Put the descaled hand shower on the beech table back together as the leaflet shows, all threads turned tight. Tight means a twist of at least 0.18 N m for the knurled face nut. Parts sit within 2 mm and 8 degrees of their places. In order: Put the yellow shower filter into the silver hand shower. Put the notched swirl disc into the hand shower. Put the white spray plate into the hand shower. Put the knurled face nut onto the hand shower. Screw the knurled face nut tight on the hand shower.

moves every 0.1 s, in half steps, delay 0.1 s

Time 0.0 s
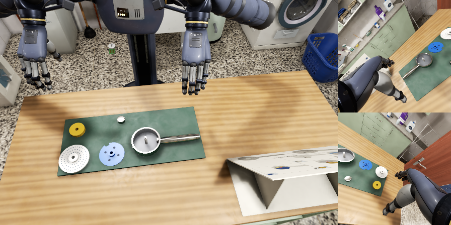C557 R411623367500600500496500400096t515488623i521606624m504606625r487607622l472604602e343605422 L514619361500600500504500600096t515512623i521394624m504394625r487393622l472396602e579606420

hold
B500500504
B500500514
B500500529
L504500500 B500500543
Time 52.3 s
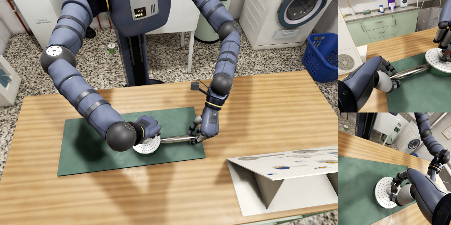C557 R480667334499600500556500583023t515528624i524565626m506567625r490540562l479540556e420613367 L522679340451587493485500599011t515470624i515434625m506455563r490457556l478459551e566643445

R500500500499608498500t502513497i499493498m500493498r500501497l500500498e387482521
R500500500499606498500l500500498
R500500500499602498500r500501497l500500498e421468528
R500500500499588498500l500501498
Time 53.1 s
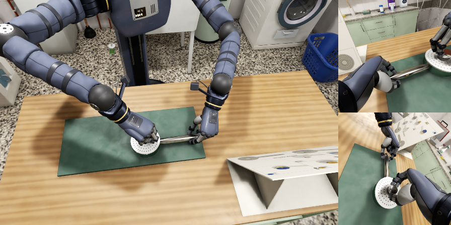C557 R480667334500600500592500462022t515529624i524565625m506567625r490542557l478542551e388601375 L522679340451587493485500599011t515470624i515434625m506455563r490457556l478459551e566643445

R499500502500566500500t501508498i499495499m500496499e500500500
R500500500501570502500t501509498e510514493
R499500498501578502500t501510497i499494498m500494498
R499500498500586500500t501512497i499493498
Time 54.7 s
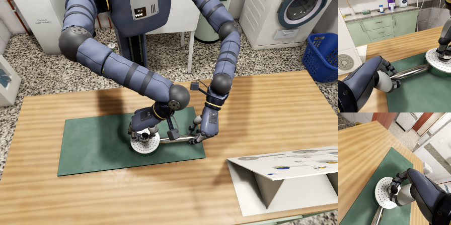C557 R481667334500600500400500496022t514528624i524564625m506566625r490543556l478542551e437599370 L522679340451587493485500599011t515470624i515434625m506455563r490457556l478459551e566643445

hold
hold
Rt501508498i499498499m500497499
R499498498500494500500t500501500i500499500m500499500
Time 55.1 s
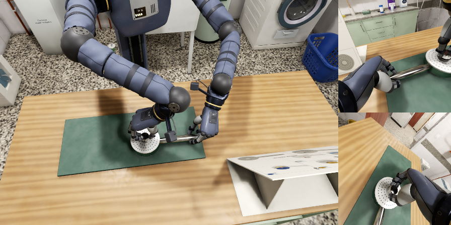C557 R481667334500600500400500500022t515528624i524564625m506566624r490543556l478542551e438600370 L522679340451587493485500599011t515471624i515434625m506455563r490457556l478459551e566643445

R498498499500468500500t500499500i500501500m500501500
R498496501500436500500t500498500i500503500m500503500
R498496501500412500500t500497500i500504500m500505500e448468499
R498500501500400500500t499497499i500506500m500505500r500499502l500499501
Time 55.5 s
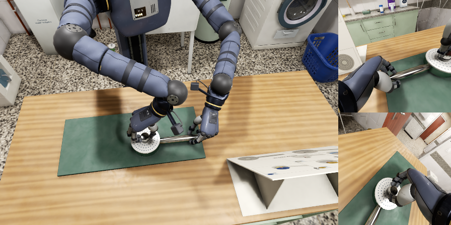C557 R480667334500600500405500468028t515524625i524566625m506568625r490543556l478542551e434597370 L522679340451587493485500599011t515471624i515434625m506455563r490457556l478459551e566643445

R501500502499394498500t499497499i500505500r500499504l501498503e423470502
R501500502499392498500l501498506
R501498502500392500500t500499500r500499506l500500504
R501500502500392500500t500500501m500500501l500499502e403496512
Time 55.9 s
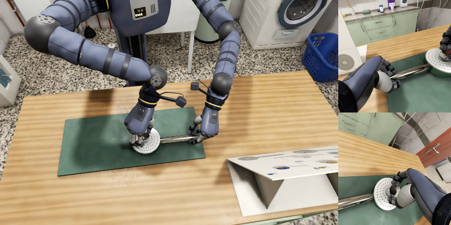C557 R480667334500600500457500410036t515521624i524571625m506572625r490541560l479540555e419591370 L522679340451587493485500599011t515471624i515434625m506455563r490457556l478459551e566643445

R501500502499392498500t500501501r500499505l500500502
R501498502499394498500i500501500r500500502e406510519
R501498502499404498500r500500502l500500502
R500498500499414498500
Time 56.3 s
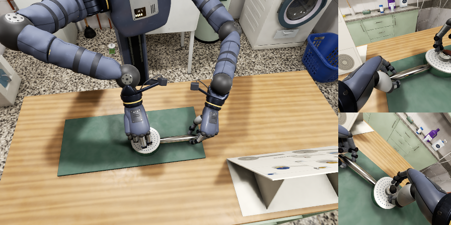C557 R480667334499600500534500406036t515521625i524572625m506572626r490540565l478540558e399592373 L522679340451587493485500599011t514471624i515434625m506455563r490457556l478459551e566643445

R502500499501420498500
R502498499501428498500l501500501e473510508
R502498499499434498500
R501498498499436498500e485540498
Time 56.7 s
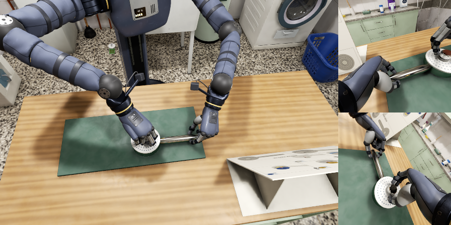C557 R480667334499600500580501440036t515521625i524572625m506572626r490540566l479539559e389595376 L522679340451587493485500599011t514471624i515434625m506455563r490457556l478459551e566643445

R499500498499434498500
R498500499499432498500
R500498500499428498500
R502500501500418500500
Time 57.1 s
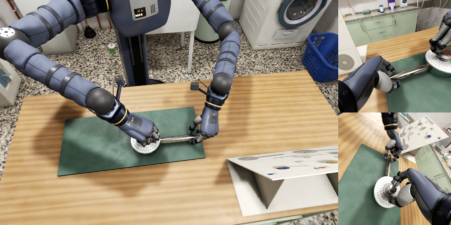C557 R480667334500600500599500485036t515521625i524572625m506572626r490540566l479540559e388604375 L522679340451587493485500599011t514471624i515434625m506455563r490457556l478459551e566643445

R502500501500408500500
R502500499500400500500
R500500500500396500500e598514477
R500500500498394501500
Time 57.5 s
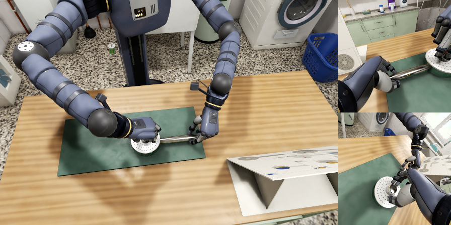C557 R480667334500600500585500553036t515521625i524573625m506572626r490540566l479540559e400611370 L522679340451587493485500599011t514471624i515434625m506455563r490457556l478459551e566643445

R502500499498394501500
R500502500499402502500e618502498
R500500500499416502500
R500496500499444502500
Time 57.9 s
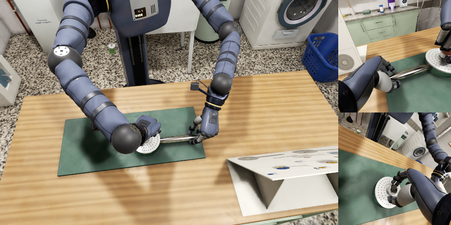C557 R480667334501600500526499597036t515521625i524573625m506572626r490540566l479540559e424613367 L522679340451587493485500599011t514471624i515434625m506455563r490457556l478459551e566643445

hold
hold
hold
hold
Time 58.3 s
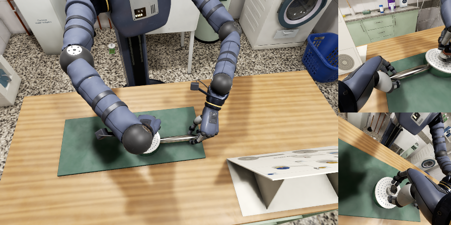C557 R480667334501600501509499600036t515521625i524573625m506572626r490540566l479540559e433613368 L522679340451587493485500599011t514471624i515434625m506455563r490457556l478459551e566643445

Rt500506500i500496501m500495500
R499500502500498500500
Rt500506500i500495500m500494500
Rt500506500i500493500m500494500
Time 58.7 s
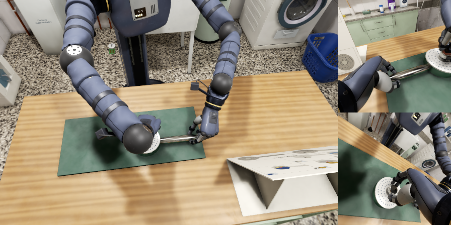C557 R480667335500600500508500600027t515526625i524569626m506568626r490540566l479540559e433613368 L522679340451587493485500599011t514471624i515434625m506455563r490457556l478459551e566643445

Rt500501500i500493500m500499500
Ri500494499m500500499
Rt501506498i499498499m500496498
R499502498498506501500t501512497i499496498m500493498r500500498l500500498
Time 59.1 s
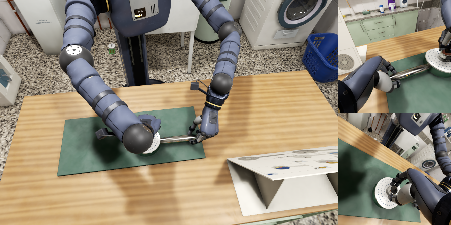C557 R480667335500600500508500600025t515526625i524564626m507567626r490540566l479540559e433613368 L522679340451587493485500599011t514471624i515434625m506455563r490457556l478459551e566643445

R500502500500532500500t501514497m500492498r500500497
R500500500500562500500t501512497i499495499l500500497e432498495
R498500499500586500500t501513497i499495499m499493498r500500497
R498500501500600500500t501514496i499494498m499492497r500500497l501500498e380492504 Le502498499
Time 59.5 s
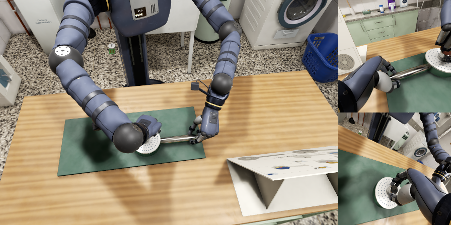C557 R480667334500600500539500592022t515528625i524564626m507567626r491540563l479540557e425613367 L522679340451587493485500599011t514471624i515434625m506455563r490457556l478459551e566643445

R498500501499606498500t502515496i499493498m499491497l501501498
R498500501499608498500t502516495r500500497l500501498e385486521
R498500501499606498500l500500498
R498500501499602498500r499500497l500500498e422464527
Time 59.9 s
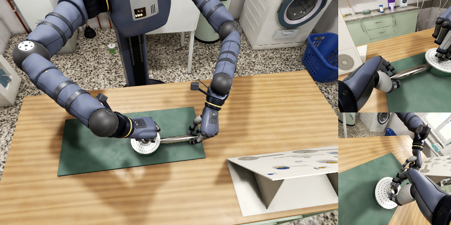C557 R480667334499600500593501536021t515529624i524564625m506566625r491540560l479541554e400611370 L522679340451587493485500599011t515471624i515434625m506455563r490457556l478459551e566643445

R498500501500590500500
R498500501500576500500t501515496r500501498l500501498
R500500500500568500500e485458513
R498500501500566500500
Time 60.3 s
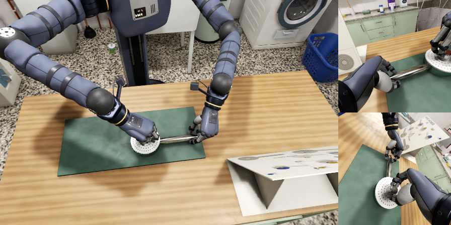C557 R480667335500600501596500473021t515529624i524564625m506567626r490541557l479541552e388604374 L522679340451587493485500599011t515471624i515434625m506455563r490457556l478459551e566643445

R498500501500564500500r499501499l500501499e495480506
R498502501501564502500e499510498
R498502501499568502500e506528492
R498500499499578502500t500515496r500502499
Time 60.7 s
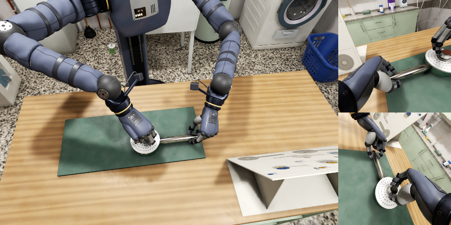C557 R480667335501600501573500431021t515529624i524564625m506567626r490542556l478542551e387600375 L522679340451587493485500599011t515471624i515434625m506455563r490457556l478459551e566643445

R499500498501588502500
R500502500501596502500
R500502500501604502500e579490477
R498500499501608502500
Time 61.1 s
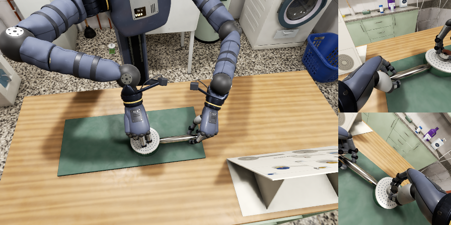C557 R481667335501600500503500400021t515529624i524564625m506566625r490543555l478542551e400601371 L522679340451587493485500599011t515471624i515434625m506455563r490457556l478459551e566642445

R498500499501608502500e597496484
R498500501501606502500
R498500501501606502500
R498502501501608502500e588500501
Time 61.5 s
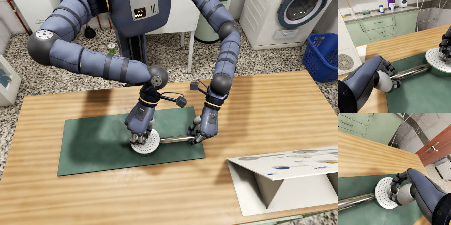C557 R480667334501600500438500422021t515528625i524563625m506566625r490543555l478542551e416601368 L522679340451587493485500599011t515471624i515434625m506455563r490457556l478459551e566643445

R498502501501606502500e588478509
R498500501501594502500e572482512
R498500501500578500500e555490511
R500500500500546500500
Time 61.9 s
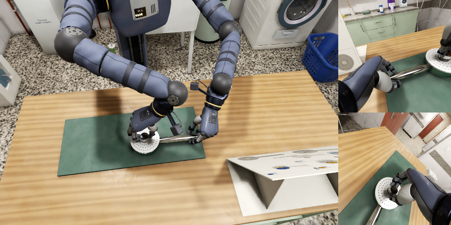C557 R480667334500600500401500485021t515528625i524563625m506565625r490543555l478542551e434599370 L522679340451587493485500599011t515471624i515434625m506455563r490457556l478459551e566643445

R500498500500516500500
hold
hold
Rt500513497i499495499m500494499
R498500501499494498500t500505499i500498500m500498500
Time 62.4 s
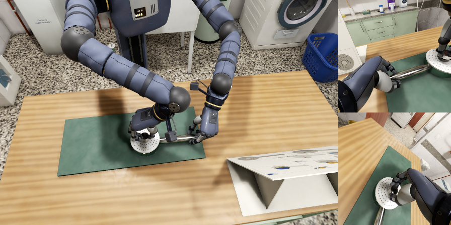C557 R480667334500600500400500499021t515528625i524563625m506566625r490543555l478542551e438599371 L522679340451587493485500599011t515471624i515434625m506455563r490457556l478459551e566643445

R498498501499468498500t500499500i500501500m500501500
R500498500500438500500t500498500i500502500m500502500
R498498501500416500500t499498500i500504500m500504500e454468499
R499498502500400500500t499497500i500505500m500505500
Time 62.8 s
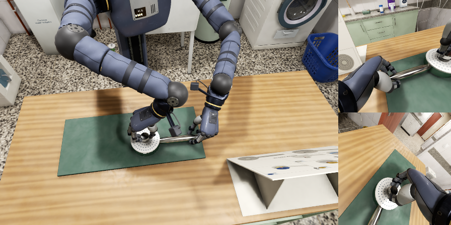C557 R480667334500600500403500475025t516525625i524564625m506567626r490543555l478542551e434597370 L522679340451587493485500599011t515471624i515434625m506455563r490457556l478459551e566643445

R499500502500394500500t499495499i500507500m500505500r500499502l500499501e423472502
R501500502500392500500r500498506l501498505
R501500502500392500500t500498499r500498504l500498504e409486508
R500500500499394498500t500501500r500499507l501498506
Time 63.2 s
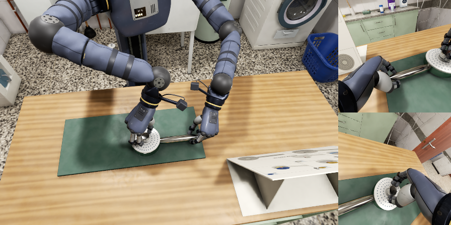C557 R480667334500600500448500414036t515520624i524571625m506572626r490542558l478541552e419591370 L522679340451587493485500599011t515471624i515434625m506455563r490457556l478459551e566643445

R501500502499394498500r500499505
R501498502499394498500r500499505l501500504e398532515
R500498500499402498500r500500502l500500502
R499500498499412498500r500500501
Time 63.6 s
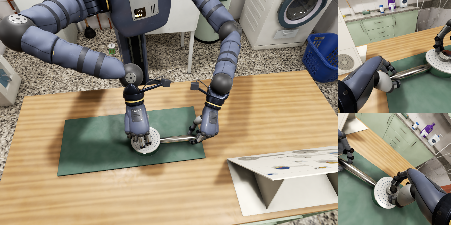C557 R480667335500600500526500403036t515521624i524572625m506573626r490540565l479539558e398594373 L522679340451587493485500599011t514471624i515434625m506455563r490457556l478459551e566643445

R500500500499420498500
R500498500499428498500
R499498498501434498500
R501498498501436498500
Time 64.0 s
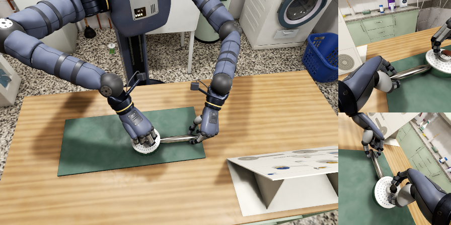C557 R480667335499600500577500436036t515521624i524572625m506573626r490540566l479539560e388598376 L522679340451587493485500599011t514471624i515434625m506455563r490457556l478459551e566643445

R501500498500436500500
R499500498498434501500
R500500500499430498500
R500500500500420500500
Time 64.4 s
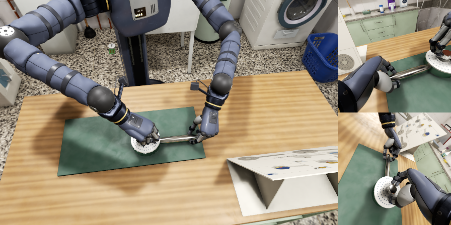C557 R480667334500600500598500480036t515521624i524572625m506573626r490540566l479539560e388604374 L522679340451587493485500599011t514471624i515434625m506455563r490457556l478459551e566643445

R500500500500410500500e560524476
R502500501500402500500
R502500499499396498500
R500500500500392500500
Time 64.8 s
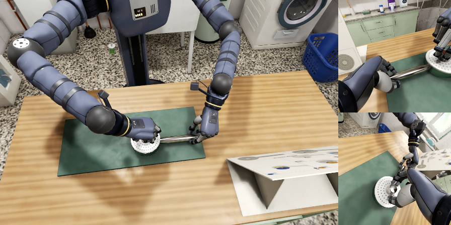C557 R480667334500600500590500544036t515521624i524572625m506573626r490540566l479539560e400610370 L522679340451587493485500599011t514471624i515434625m506455563r490457556l478459551e566643445

R500500500498392501500e624504489
R502500501499402502500
R502498499499416502500
R500500500499446502500
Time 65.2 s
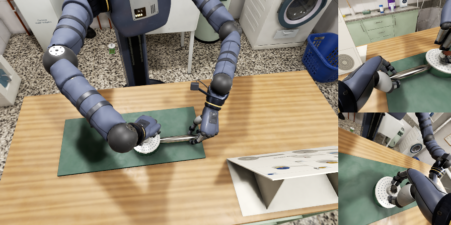C557 R480667335501600501533499594036t515521624i524572625m506573626r490540566l479539560e424613367 L522679340451587493485500599011t514471624i515434625m506455563r490457556l478459551e566643445

R498500501499478502500
hold
hold
Rt500502500i500498500m500497500
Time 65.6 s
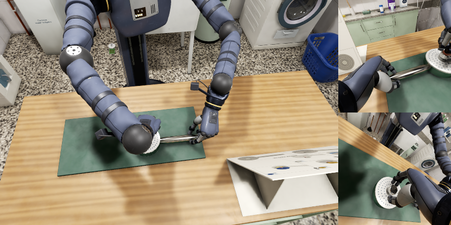C557 R480667335501600501509499600036t515521624i524572625m506573626r490540566l479539560e432613368 L522679340451587493485500599011t514471624i515434625m506455563r490457556l478459551e566643445

R501498502498500501500t500505500i500495500m500494500
Rt500505500i500495500
Rt500505500i500494500m500494500
Rt500504500i500494500m500497500
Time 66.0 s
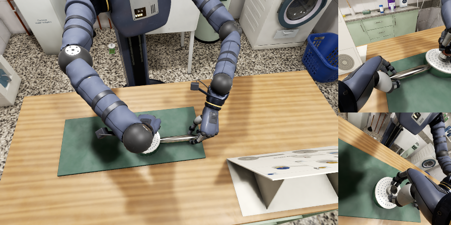C557 R480667335501600500509500600028t515525624i524568626m506568626r490540566l479539560e432613368 L522679340451587493485500599011t514471624i515434625m506455563r490457556l478459551e566643445

Rt500499500i500494500m500499499
R500502500t500504499i499498499m500496498
R499502498500504500500t501510497i499497498m500494497r500500498l500501498
R499502498500530500500t501512497i499497498m500494498r500500497l501500497
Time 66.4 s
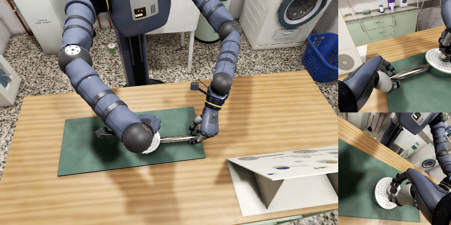C557 R480667335501600500509500600025t515525625i524564626m506567626r490540566l479539560e432613368 L522679340451587493485500599011t514471624i515434625m506455563r490457556l478459551e566643445

R500502500500562500500i499496499l501501497e432494495 Le501500502
R498500501500586500500r500500497l501501497
R498500501500602500500t501511497i499495499m500494498r500500497
R498500501500608500500t502512497i499494499m500493498l500500498e377490515
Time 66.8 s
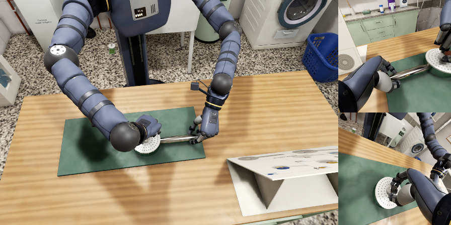C557 R480667335500600500548500588023t515528624i524565625m506566625r490540563l479540556e419612367 L522679340451587493485500599011t514471624i515434625m506455563r490457556l478459551e566643445

R498500501499608498500t502513496i499493498m500492497r500500497l500500498
R498500501499606498500t502513497l500500498e400480527
R498500501499602498500r500501497l500501498e424464526
R498500501499590498500
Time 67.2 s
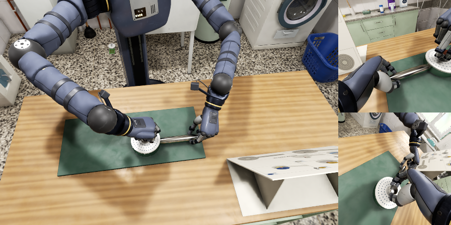C557 R480667335499600500596501527022t515528624i524564625m506566625r490540559l479540553e395609371 L522679340451587493485500599011t515471624i515434625m506455563r490457556l478459551e566643445

R498502501499576498500e470458517
R500502500500568500500r499501499l500501499
R498500501500566500500
R498502501500564500500e497484505
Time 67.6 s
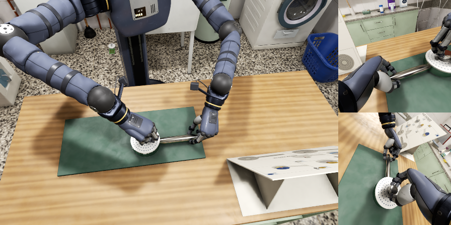C557 R480667335500600500594500467022t515528624i524564625m506566625r490541557l478541552e388600375 L522679340451587493485500599011t515471624i515434625m506455563r490457556l478459551e566643445

R498502501501562502500r500501499e499510498
R498502501501566502500e506528492
R498502501501578502500
R498502501501588502500
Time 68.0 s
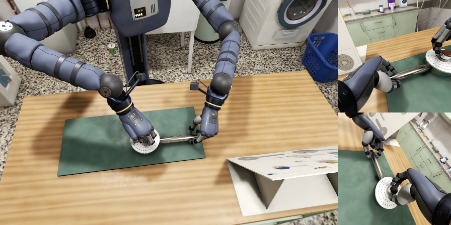C557 R480667335500600501568500427022t515528624i524565625m506566625r490542556l478542551e388601375 L522679340451587493485500599011t515471624i515434625m506455563r490457556l478459551e566642445

R500502500499598502500
R500500500501604502500e585488477
R499500498500606500500
R498500499501608502500
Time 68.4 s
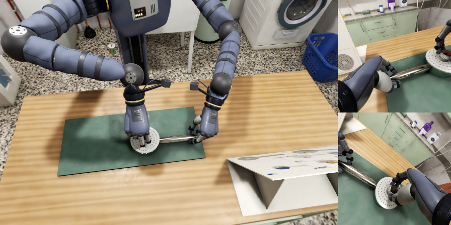C557 R480667335501600500503500400022t516528624i524565625m507566625r490542556l478542551e401600371 L522679340451587493485500599011t515471624i515434625m506455563r490457556l478459551e566643445

R498500501501608502500e597504488
R498500501501608502500
R498502501501606502500t500514496m499494498r500501499e587508499
R498502501501604502500e586486508
